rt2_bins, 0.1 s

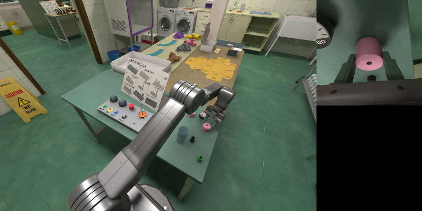R -74 -634 37, 9 40 -91, -98 20 0, 46. Base. Head -52 45. Camera -121 -68 696, 44 -55 -71, -79 -62 0

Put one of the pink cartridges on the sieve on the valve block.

0 129 128 131 128 128 128 160 128 128 128 128 128
